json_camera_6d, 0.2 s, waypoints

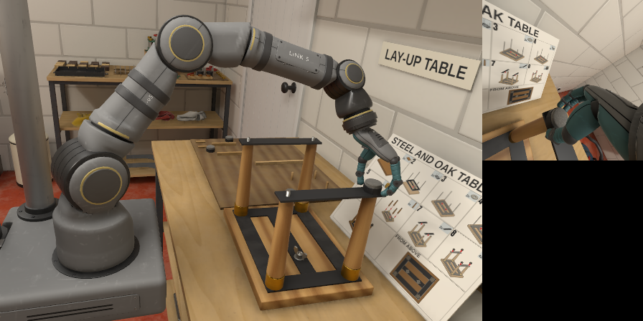R 264 49 729, -9 91 40, 70 35 -62, 41, tips 12 12 104, 20 65 105, 5 66 105. Base. Camera 571, 9 -91 -40
{"arm": {"position": [0.264, 0.049, 0.729], "rotation": [0.706, -0.225, 0.671, 0.702, 0.347, -0.622], "gripper": 0.041, "thumb": [0.012, 0.012, 0.104], "index": [0.020, 0.065, 0.105], "middle": [0.005, 0.066, 0.105]}, "base": [0.000, 0.000, 0.000]}

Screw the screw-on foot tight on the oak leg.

{"arm": {"position": [0.263, 0.049, 0.730], "rotation": [0.167, -0.381, 0.909, 0.982, 0.151, -0.117], "gripper": 0.041, "thumb": [0.013, 0.012, 0.104], "index": [0.020, 0.065, 0.105], "middle": [0.005, 0.066, 0.105]}, "base": [0.000, 0.000, 0.000]}
